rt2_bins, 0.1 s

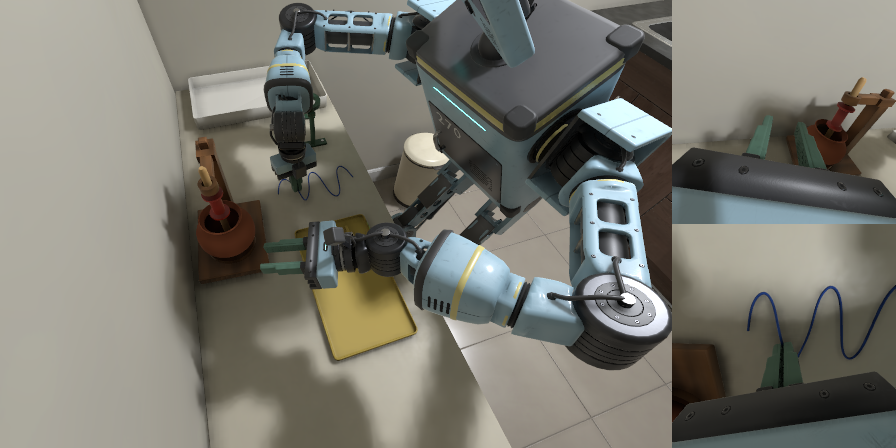R 490 -187 40, -1 0 -100, -100 -1 1, 3. L 664 107 233, 85 -49 -20, -50 -86 -1, 32. Base. Camera 716 418 765, -30 -49 -82, -88 48 3

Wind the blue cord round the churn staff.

0 130 126 141 127 128 138 254 128 128 128 128 128 128 181 128 128 128
